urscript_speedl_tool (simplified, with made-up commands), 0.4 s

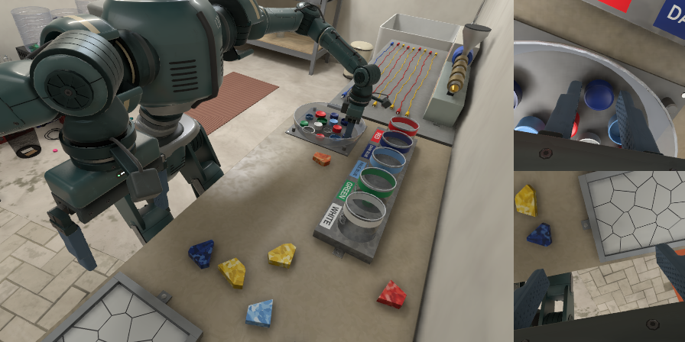R -148 329 266, 0 100 0, -52 0 -85, 110. L 354 560 899, -1 100 0, -39 0 -92, 37. Base. Camera 585, 5 64 77, 100 -7 0

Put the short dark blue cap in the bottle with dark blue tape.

right: speedl(in_tool([0.000, 0.000, 0.000, 0.00, 0.00, 0.00]), a=5)
right: rq_move(0)
left: speedl(in_tool([0.002, 0.000, 0.009, 0.00, 0.02, 0.00]), a=5)
left: rq_move(170)
set_base([0.000, 0.000, 0.000])
